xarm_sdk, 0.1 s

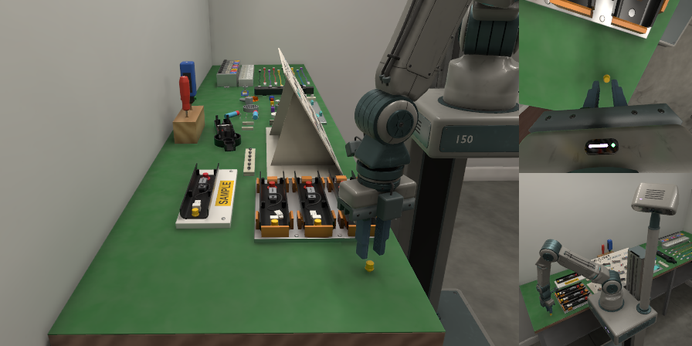R 399 -294 48, 0 0 -100, -36 93 0, 22. Base. Camera 995 -457 446, -91 -3 -40, -2 100 -1
arm.set_servo_cartesian([399.3, -293.6, 48.0, -179.7, 0.0, -159.0])
arm.set_gripper_position(168)
base.move(0.0, 0.0, 0.0)

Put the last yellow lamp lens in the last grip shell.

arm.set_servo_cartesian([397.1, -292.4, 37.2, -179.8, 0.0, -159.0])
